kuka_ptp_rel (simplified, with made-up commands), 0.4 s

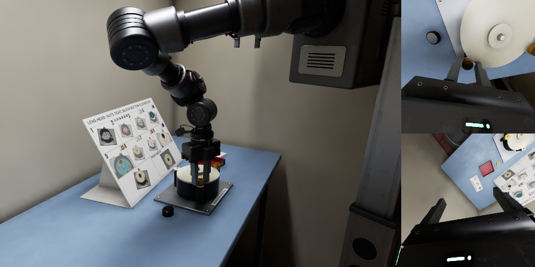R joints 147 -4 -133 104 -30 45 -159, 456 -22 488, 0 0 -100, 0 100 0, 110. L joints 71 60 -121 129 -55 -35 -33, 277 362 92, 0 0 -100, -5 -100 0, 33. Torso joints 926. Base. Camera -319 885 479, 72 -63 -29, -65 -76 2

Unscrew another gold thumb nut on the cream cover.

L: PTP_REL {A1 0.37, A2 -0.11, A3 -0.79, A4 0.10, A5 0.56, A6 -0.47, A7 -49.34}
